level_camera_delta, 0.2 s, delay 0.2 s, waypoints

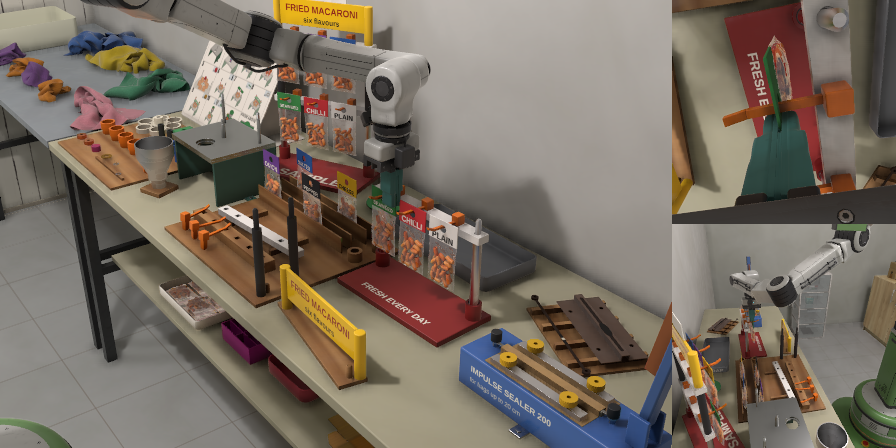R 89 684 1427, 0 100 0, 79 0 61, 1. Base. Camera 882, -1 46 89, 100 2 0

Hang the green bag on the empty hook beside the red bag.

R500500500500501500509 B500501500
